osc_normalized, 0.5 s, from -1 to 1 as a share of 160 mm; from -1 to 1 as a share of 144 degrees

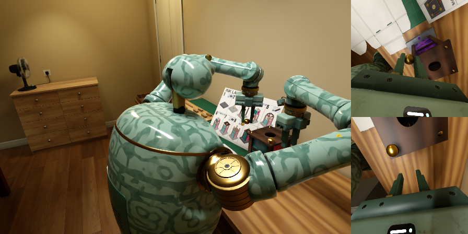R 485 -133 231, -1 1 -100, 98 -18 -1, 33. L 493 76 253, -2 1 -100, 64 -76 -2, 24. Base. Camera -220 -542 660, 45 80 -39, 86 -51 -6

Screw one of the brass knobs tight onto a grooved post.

[0.031, -0.235, -0.232, -0.002, 0.001, 0.320, 0.39, -0.010, -0.142, -0.050, -0.001, -0.001, -0.003, 1.00, 0.000, 0.000, 0.000]
